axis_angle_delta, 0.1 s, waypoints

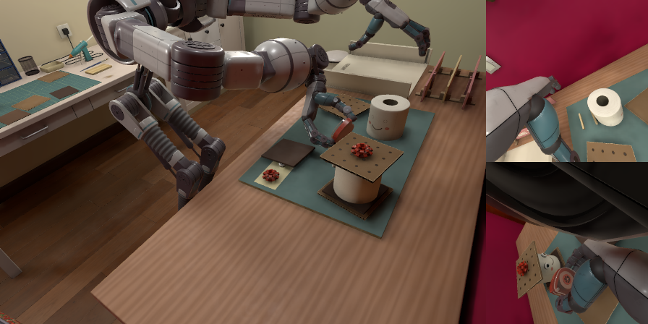R 801 -169 904, 89 -37 -28, -46 -63 -63, 66, tips 21 14 153, 30 100 155, 6 100 155. L 859 118 1021, 0 0 -100, -100 0 0, 119, tips 21 44 130, 30 -160 130, 6 -160 132. Base. Camera 951 -938 1396, -42 67 -61, 88 47 -9

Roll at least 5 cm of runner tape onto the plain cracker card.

right position: 2.9 4.3 -0.9; rotation: -0.98 -0.03 0.20 15.2; gripper: 5.2; thumb: 0.1 0.9 0.0; index: 0.0 -0.4 0.0; middle: 0.0 -0.6 -0.1
left position: 0.0 0.0 0.1; rotation: -0.71 -0.70 -0.10 0.1; thumb: -0.1 0.1 0.0; index: 0.0 0.0 0.1; middle: 0.0 0.0 0.0
base: 0.0 0.0 0.0
